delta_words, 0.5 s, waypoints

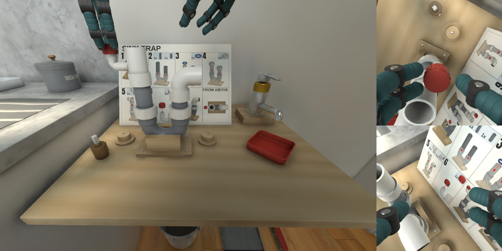R 18 -46 365, -60 70 39, 55 0 84, 62, tips 0 -40 145, 12 38 146, -12 39 146. L -163 -11 318, 0 100 0, -38 0 93, 33, tips 0 26 146, 12 -24 147, -12 -24 147. Base. Head 1 31. Camera 257, 0 51 86, 100 0 0

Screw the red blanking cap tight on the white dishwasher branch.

R right 0 open 1t500500500i500500500m500500500 L down 5 ccw 60 close 1t500500500i500501500m500500500 B500500500 E500500
